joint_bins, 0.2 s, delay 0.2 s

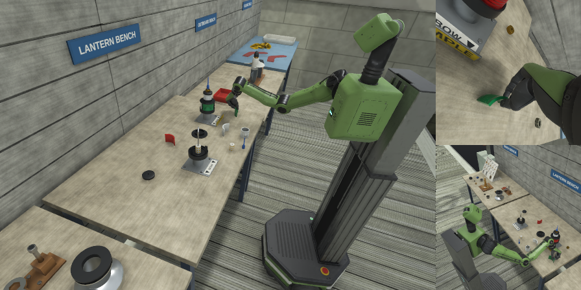R joints 36 33 72 -93 6, 540 -505 40, -41 -23 -88, 81 -54 -24, 0, tips 17 29 126, 20 44 119, 5 43 114, -10 38 59. Torso joints 692. Base. Camera 543 930 778, 5 -80 -59, -99 -10 5

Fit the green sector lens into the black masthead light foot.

133 123 138 116 116 1 128 128 128 128 128 128 128 128 128 128 128 128 128 128 128 128
